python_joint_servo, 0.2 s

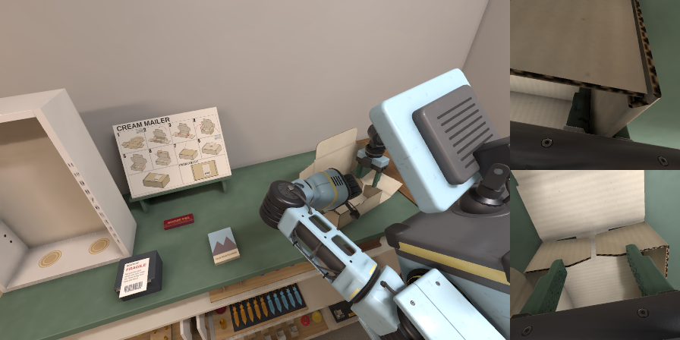R joints 129 40 -92 97 99 -88 -37, 536 -185 86, -1 9 -100, -100 -7 0, 68. L joints 137 17 -113 108 70 -73 99, 536 50 28, 46 6 -89, -7 100 4, 11. Torso joints 343. Base. Camera 8 561 753, 74 -34 -58, -47 -88 -8
right.servo_j([2.249, 0.702, -1.606, 1.694, 1.733, -1.538, -0.651])
right.gripper.move(0.068)
left.servo_j([2.390, 0.291, -1.971, 1.882, 1.228, -1.273, 1.734])
left.gripper.move(0.011)
torso.move(0.343)
base.move(0.000, 0.000, 0.000)

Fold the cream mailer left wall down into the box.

right.servo_j([2.244, 0.700, -1.608, 1.690, 1.730, -1.535, -0.656])
left.servo_j([2.378, 0.259, -2.003, 1.883, 1.174, -1.303, 1.789])
left.gripper.move(0.009)
